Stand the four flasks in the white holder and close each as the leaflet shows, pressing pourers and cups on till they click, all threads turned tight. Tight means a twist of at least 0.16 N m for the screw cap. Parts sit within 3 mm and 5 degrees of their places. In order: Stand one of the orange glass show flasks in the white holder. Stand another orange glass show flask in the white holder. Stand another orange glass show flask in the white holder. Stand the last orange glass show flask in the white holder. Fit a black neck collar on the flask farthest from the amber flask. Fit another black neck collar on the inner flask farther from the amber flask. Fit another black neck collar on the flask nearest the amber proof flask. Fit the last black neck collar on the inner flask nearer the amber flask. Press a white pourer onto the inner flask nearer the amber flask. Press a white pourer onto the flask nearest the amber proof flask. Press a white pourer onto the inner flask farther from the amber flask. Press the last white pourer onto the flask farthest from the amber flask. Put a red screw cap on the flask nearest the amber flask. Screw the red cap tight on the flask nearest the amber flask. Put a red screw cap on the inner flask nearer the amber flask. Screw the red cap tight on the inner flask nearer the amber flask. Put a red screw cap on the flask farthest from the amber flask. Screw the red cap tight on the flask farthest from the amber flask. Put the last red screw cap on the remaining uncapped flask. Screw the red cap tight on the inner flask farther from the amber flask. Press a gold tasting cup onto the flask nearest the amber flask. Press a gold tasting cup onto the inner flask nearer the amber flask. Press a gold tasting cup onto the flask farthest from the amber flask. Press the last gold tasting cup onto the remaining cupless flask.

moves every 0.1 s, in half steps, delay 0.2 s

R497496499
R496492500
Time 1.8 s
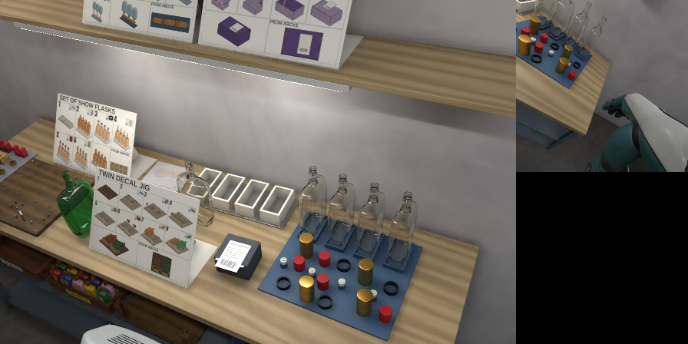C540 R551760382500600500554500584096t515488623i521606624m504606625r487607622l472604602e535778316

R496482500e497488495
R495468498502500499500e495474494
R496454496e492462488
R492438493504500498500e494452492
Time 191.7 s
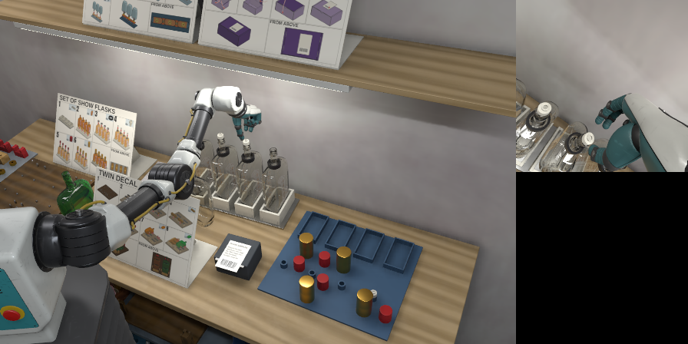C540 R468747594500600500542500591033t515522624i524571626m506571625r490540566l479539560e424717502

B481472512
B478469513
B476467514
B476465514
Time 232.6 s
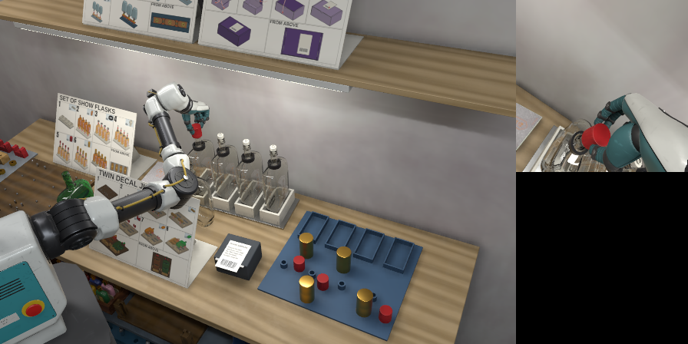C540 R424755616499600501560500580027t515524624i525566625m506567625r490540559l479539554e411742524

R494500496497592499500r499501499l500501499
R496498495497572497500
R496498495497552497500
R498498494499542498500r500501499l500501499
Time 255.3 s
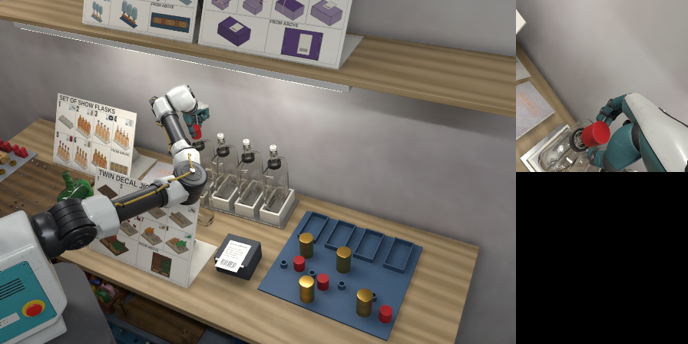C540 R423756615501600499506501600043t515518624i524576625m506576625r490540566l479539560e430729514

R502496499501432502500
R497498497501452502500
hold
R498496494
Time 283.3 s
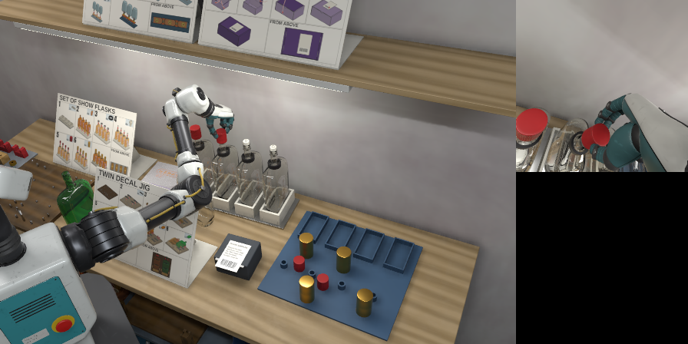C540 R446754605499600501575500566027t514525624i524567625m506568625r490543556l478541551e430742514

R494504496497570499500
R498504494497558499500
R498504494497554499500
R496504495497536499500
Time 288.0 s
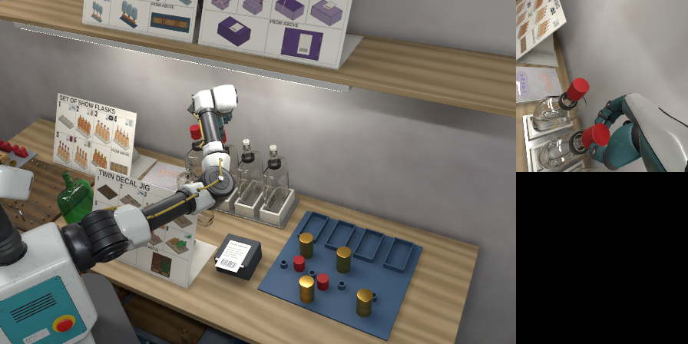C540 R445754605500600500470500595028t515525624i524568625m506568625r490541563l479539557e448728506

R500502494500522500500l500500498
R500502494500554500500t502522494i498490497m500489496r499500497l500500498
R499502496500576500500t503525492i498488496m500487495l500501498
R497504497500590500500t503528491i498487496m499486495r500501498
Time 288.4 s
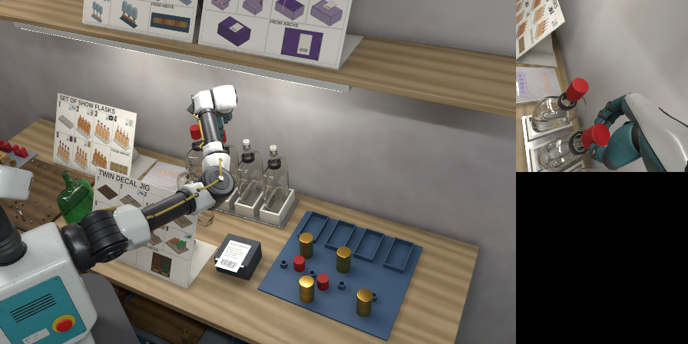C540 R445754605500600500475500597028t515525624i524567625m506568625r491540560l479539554e449728505

R497504499500600500500r500501498l500501499
R497504499500606500500l500501499
R497504497500608500500r500501499
R497504497497608499500
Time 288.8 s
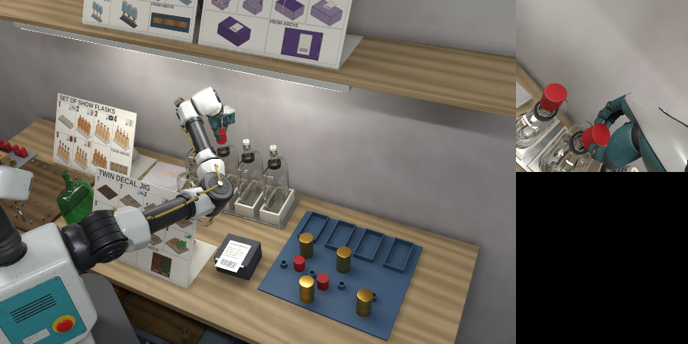C540 R446754605500600500532500595027t515525624i524567625m506567625r490541557l479540552e445735506

R497504497497608499500
R494502496497594499500r499501499l500501500
R494502496497572499500
R496502495497558499500
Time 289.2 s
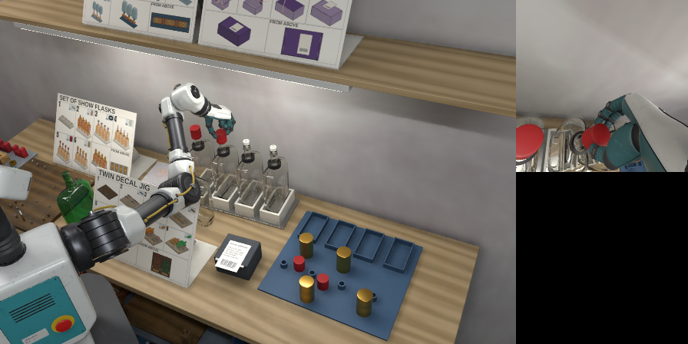C540 R446754605499600501588501548027t515525624i524567625m505567625r490542556l478541551e419741520

R498502494499556498500
R496502495499542498500
hold
R498502494
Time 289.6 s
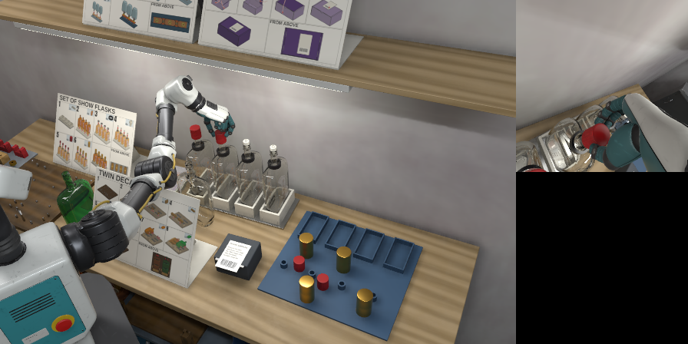C540 R446754605499600500600501505027t515525624i524567625m505567625r490543556l478542551e405729528

hold
hold
R498498494t502520495i498491498m500490497
R498496494t501506499i499497499m500497499
Rt500499500i500501500m500501500
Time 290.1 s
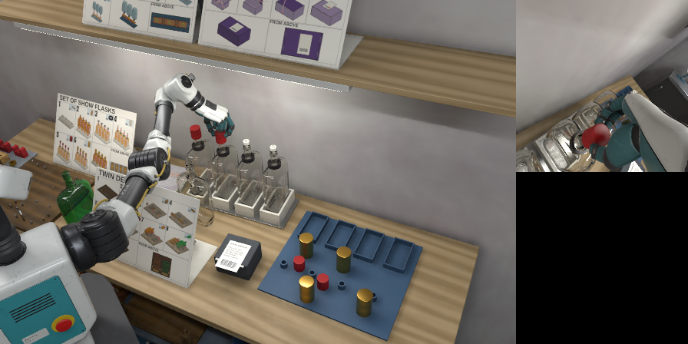C540 R446754606500600500600500496027t515525624i524567625m505567625r490543556l478542551e402725529

R498496494500498500500t500497500i500503500m500503500
R498496494500480500500t500495500i500505500m500506500r500500501
R500496494500460500500t500493500i500508500m500508500r500498503l500500503
R500496494500448500500t500496500i500506500m501506500r500498506l501498505
R500496494500444500500i500503500m501502500r500499504l501497506
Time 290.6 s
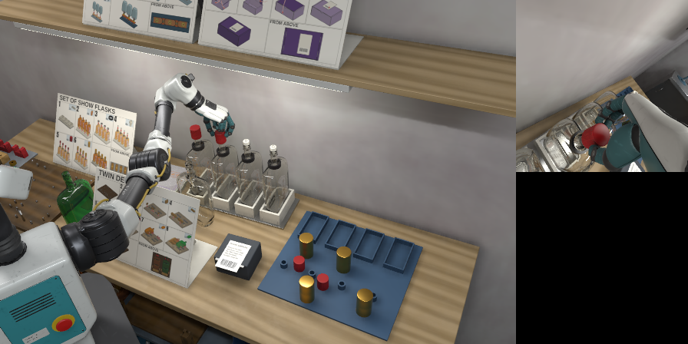C540 R445754606500600500600500500034t515522624i524571625m505571625r490543556l478542551e403727529

R500496496502430499500l501498504
R500496496501410502500r500500502
R500494496501400502500l500500502
R500494496500394500500r500500502
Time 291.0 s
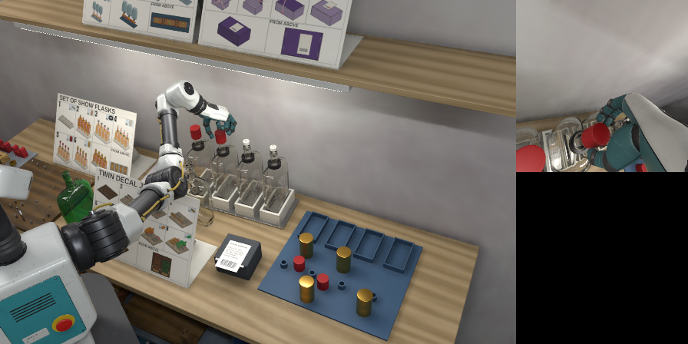C540 R446754605500600500592500540044t515517624i524576625m506576626r490541561l479539557e415740522

R499494496501394502500r500500502
R497494497501394502500r500500502l501500501
R497492497501400504500r500500502
R497492499501410504500
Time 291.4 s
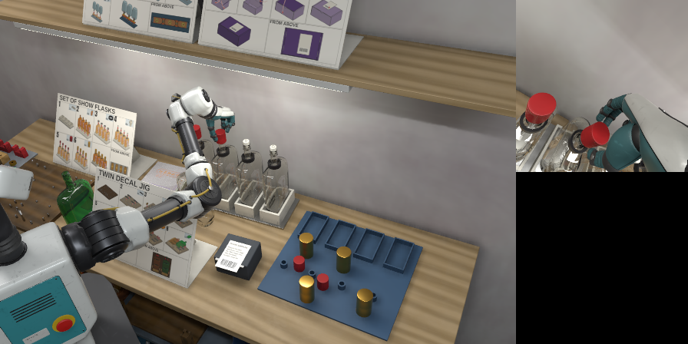C540 R446755605501600499543500590044t515517624i524576625m506576625r490541564l478539559e440739509

R500492500501422504500
R499494503503448503500
R498496501503476501500
hold
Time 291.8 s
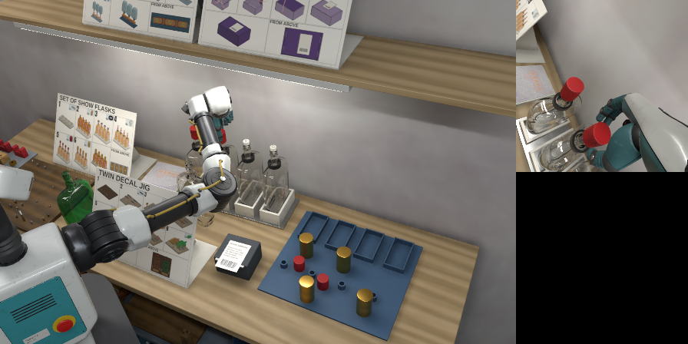C540 R445754605501600499480501598044t515517624i524576625m506576625r490541566l479539560e450728504

hold
hold
hold
R500496496
hold
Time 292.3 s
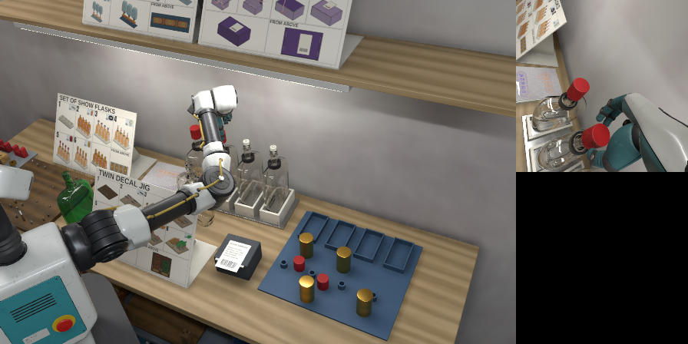C540 R445754605500600500470500595044t515517624i524576625m506576625r490541566l479539560e448728506

R500496496
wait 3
Rt500505500i500495500m500495500
hold
Rt500505500i500495500m500495500
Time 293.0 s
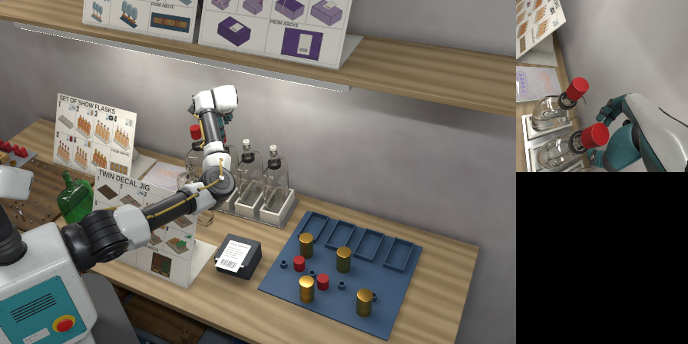C540 R446754605500600500470500595043t515518624i524576625m506576625r490541566l479539560e449728505

Rt500504500i500495500m500494500
Rt500504500i500496500m500495500
Rt500499500i500498500m500499500
Rt501509498i499497499m500496498l500500499
Rt502520495i499492498m500491496r500500497l500500497
Rt503529490i498487496m499486494
Rt503527491m499487495r500500497
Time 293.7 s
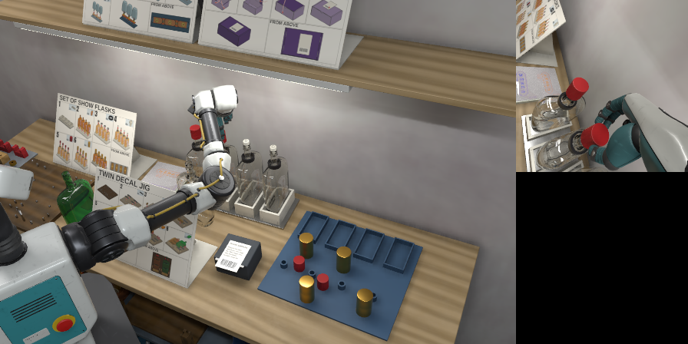C540 R446754605500600500470500595031t515523624i524569625m506569626r490541566l479539560e449728505

Rt503527491i498486496m499486495r500500497l501501498
Rl501501498
R497498497r500500497l501501498
R497500497r500501497l500500498
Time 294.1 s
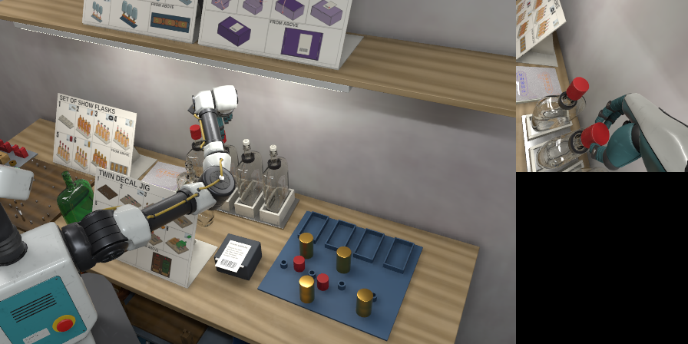C540 R446754605500600500470500595028t515526624i524569625m506568625r490540562l479540556e449728505

R498502494500512500500
R499502496500542500500r500501497l500500498
R499502496498568501500
R499502496498586501500
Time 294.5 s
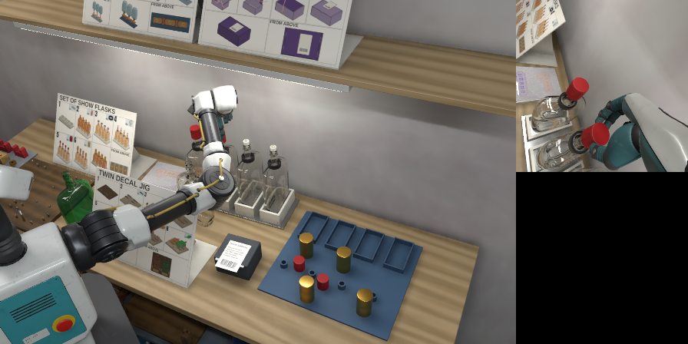C540 R446754605500600500473500596027t515525624i524569625m506568625r490541559l479540554e449728505

R499502496500598500500r500501499l500501499
R497502499499604498500
R497502499499608498500
R495504498500608500500
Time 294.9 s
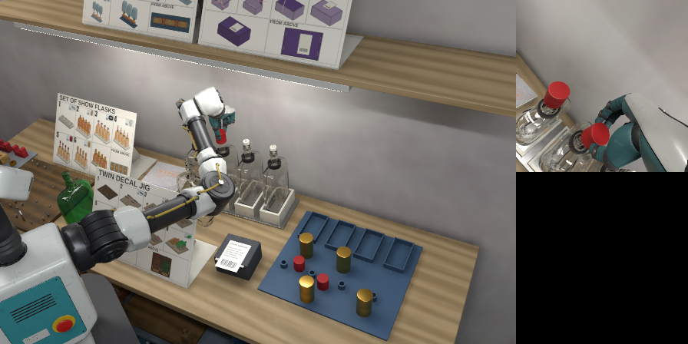C540 R446754605499600500526500597027t515525624i524568625m506568625r490542557l478541552e447734505

R497504497499608498500
R497502497497598499500
R494502496497580499500
R496502495497564497500
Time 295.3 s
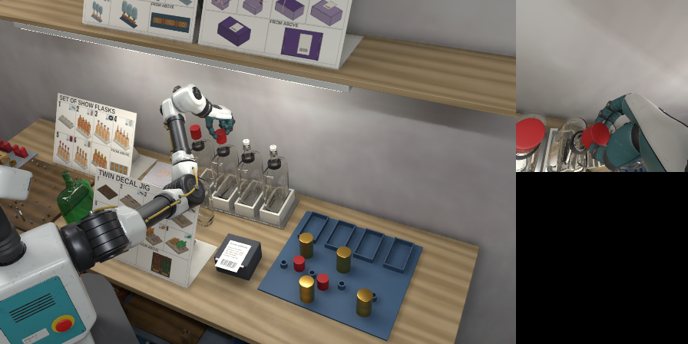C540 R446754605499600501584500554027t515525624i524568625m506567625r490542556l478541552e422742518

R500502496499556498500
R499502496499548498500
R499502496499530498500
hold
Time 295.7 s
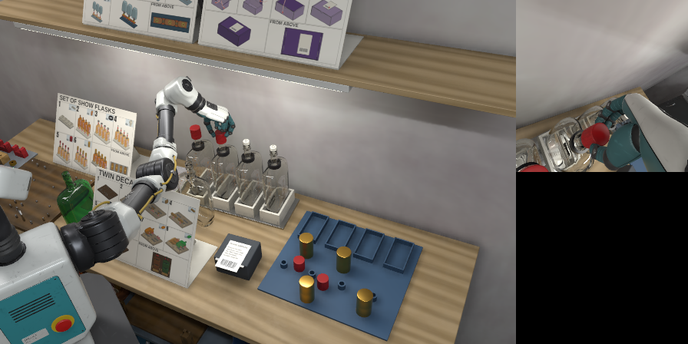C540 R446754605499600500600501509027t514525624i524568625m506567625r490542556l478541552e406731527

hold
Rt503526491m500487495r500501499
R500498494t501513497i499494499m500494498
R498496494t500499500i500501500m500501500r500499500
Rt500498500i500502500m500502500r500499500
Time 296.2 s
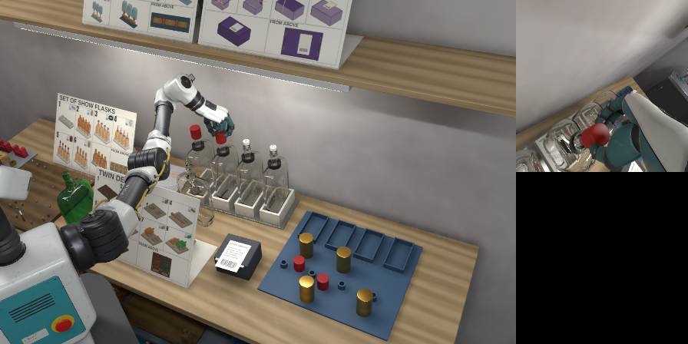C540 R446754606500600500600500496027t514525624i524568625m506567625r490543556l478541552e402725529

R500496496500498500500t500496500i500504500m500504500
R500496496500480500500t501494500i500507500m500507500r500499502l500499501
R500496494500462500500t501494500i500505500m500507500r500499506l501497503
R500496494500450500500t501497500m500504500r500499506l501498505
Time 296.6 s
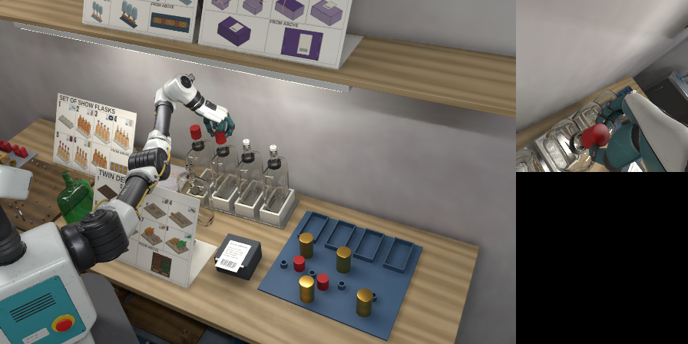C540 R446754606500600500600500497035t514521624i524571625m506571625r490542556l478541551e403727529

R500494494500448500500r500499503l500500504
R500494496501432502500r500500502l500500503
R500496496501412502500r500500502
R500496496500400500500r500501503l500500502
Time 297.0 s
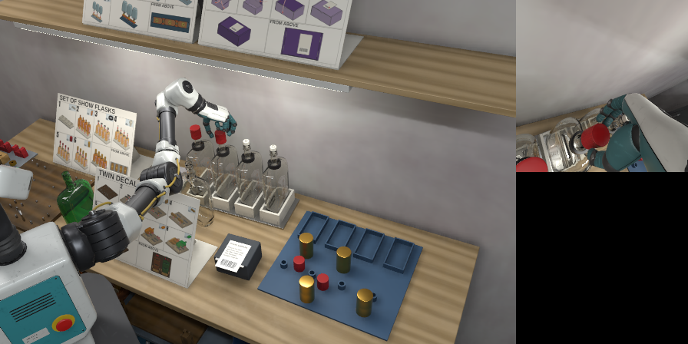C540 R446754605500600500596500526044t515517624i524575625m506576625r490540562l479539556e410737524

R500494496500396500500r500500502l500500502
R499494496501394502500r500500502
R497494497501394502500
R497494497501400504500
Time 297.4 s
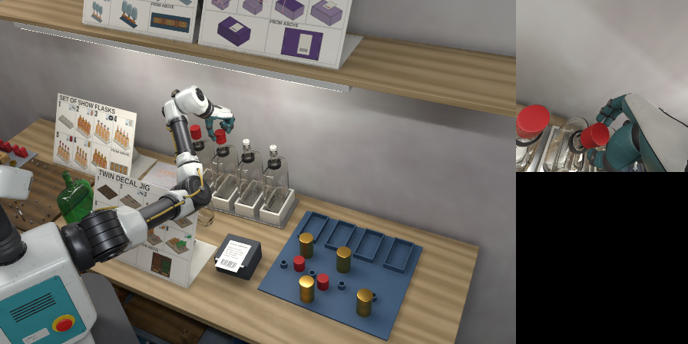C540 R446755605501600499561500580044t515517624i524575625m506576625r490541565l478539558e433742513

R497492499501412504500
R500492500501420504500
R500494500501444504500
R499496498503472501500
